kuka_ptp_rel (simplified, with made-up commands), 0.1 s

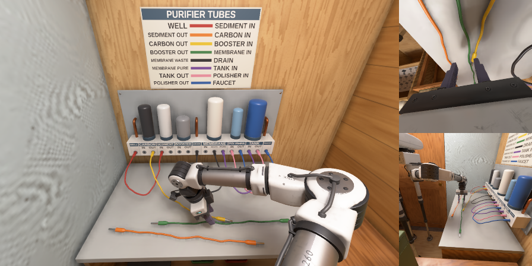R joints 52 104 -100 121 86 -97 156, 658 -41 67, 4 -42 -90, 100 4 2, 38. Torso joints 660. Base. Head 0 28. Camera 261 0 619, 88 0 -47, 0 -100 0

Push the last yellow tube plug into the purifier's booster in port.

PTP_REL {A1 0.42, A2 -0.04, A3 -0.07, A4 0.39, A5 -0.21, A6 0.08, A7 0.01}
